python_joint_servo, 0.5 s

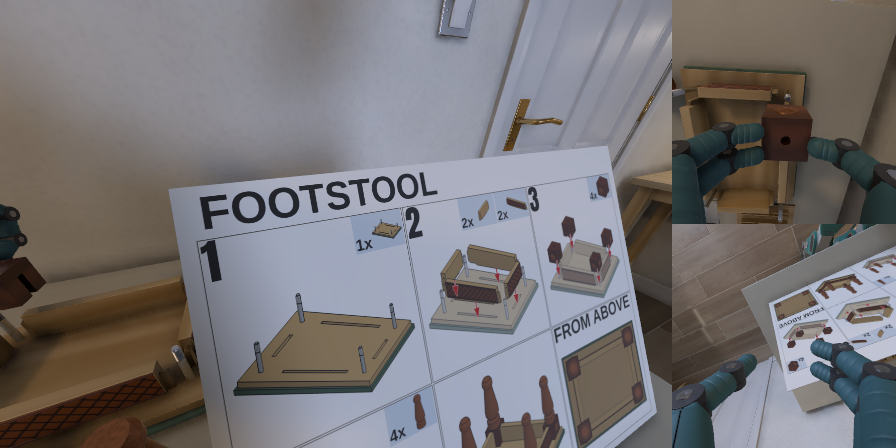R joints 88 90 -54 119 112 -102 -36, 354 -303 1112, 0 0 -100, 0 100 0, 51, tips 0 -35 145, 12 33 146, -12 33 146. L joints 63 89 -68 107 -88 73 55, 403 406 893, 0 0 -100, 93 37 0, 37, tips 0 29 130, 12 -25 131, -12 -25 131. Torso joints 483. Base. Head 0 28. Camera 199 0 1066, 88 0 -47, 0 -100 0
right.servo_j([1.536, 1.565, -0.937, 2.081, 1.954, -1.772, -0.626])
right.gripper.move(0.051)
right.move_thumb(0.000, -0.035, 0.145)
right.move_index(0.012, 0.033, 0.146)
right.move_middle(-0.012, 0.033, 0.146)
left.servo_j([1.105, 1.557, -1.179, 1.870, -1.544, 1.274, 0.964])
left.gripper.move(0.037)
left.move_thumb(0.000, 0.029, 0.130)
left.move_index(0.012, -0.025, 0.131)
left.move_middle(-0.012, -0.025, 0.131)
torso.move(0.483)
base.move(0.000, 0.000, 0.000)
head.move(0.001, 0.489)

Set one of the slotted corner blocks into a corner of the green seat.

right.move_index(0.012, 0.034, 0.146)
right.move_middle(-0.012, 0.034, 0.146)
left.servo_j([1.058, 1.593, -1.188, 1.850, -1.547, 1.228, 0.905])
left.gripper.move(0.022)
left.move_thumb(0.000, 0.008, 0.118)
left.move_index(0.012, -0.008, 0.123)
left.move_middle(-0.012, -0.008, 0.123)
